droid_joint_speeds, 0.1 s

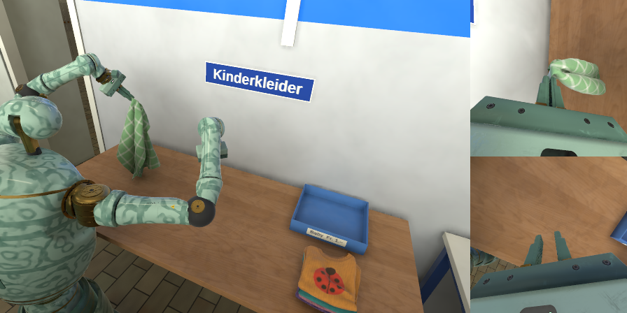R joints 100 73 -56 100 143 -135 37, 494 -422 1075, 25 10 -96, 65 -76 9, 24. L joints 134 27 -81 83 125 -93 -18, 595 61 1246, 56 -38 -74, -75 16 -65, 2. Torso joints 234. Base. Camera -298 -842 1665, 80 33 -51, 41 -91 6

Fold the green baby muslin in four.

[0.01, 0.01, 0.00, 0.01, 0.01, 0.00, 0.01, 0.78, 0.22, -0.25, 0.15, -0.19, -0.01, 0.03, 0.14, 1.00, 0.000, 0.000, 0.000, 0.00]
